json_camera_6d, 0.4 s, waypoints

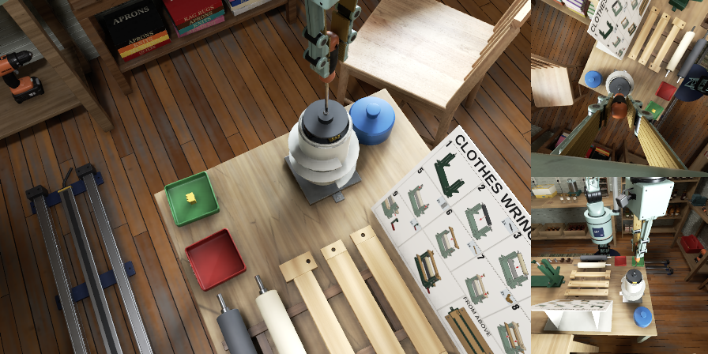R 102 -196 733, 8 41 91, -72 66 -23, 31. Camera 1034, -8 -41 -91
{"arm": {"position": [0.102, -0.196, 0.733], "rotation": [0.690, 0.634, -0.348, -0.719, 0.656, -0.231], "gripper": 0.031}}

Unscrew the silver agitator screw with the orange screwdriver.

{"arm": {"position": [0.102, -0.196, 0.734], "rotation": [0.108, 0.903, -0.416, -0.991, 0.132, 0.029], "gripper": 0.000}}
